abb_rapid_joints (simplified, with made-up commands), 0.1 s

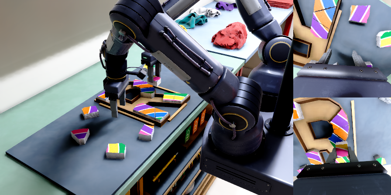R joints -21 44 -1 95 -24 52 41, 477 -65 97, 0 0 -100, -9 -100 0, 36. L joints 11 40 24 100 -45 54 -124, 477 172 79, 1 0 -100, -30 96 -1, 68. Torso joints 527. Base. Camera -104 866 675, 47 -71 -52, -83 -55 -1
T_ROB_R: MoveAbsJ [-20.6,43.5,-1.0,94.6,-23.6,51.6,41.2], v10, fine, tool0;
T_ROB_R: g_MoveTo 35.9;
T_ROB_L: MoveAbsJ [11.4,40.3,23.8,100.4,-45.0,53.9,-124.2], v10, fine, tool0;
T_ROB_L: g_MoveTo 67.8;
Set_torso [527.0];
Set_base [0.0,0.0,0.0];

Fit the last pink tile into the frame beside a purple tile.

T_ROB_R: MoveAbsJ [-25.2,49.2,1.8,88.0,-24.4,54.4,46.2], v400, fine, tool0;
T_ROB_R: g_MoveTo 31.6;
T_ROB_L: MoveAbsJ [17.0,39.8,21.4,95.0,-42.2,55.0,-123.9], v400, fine, tool0;
Set_base [0.0,0.1,0.0];
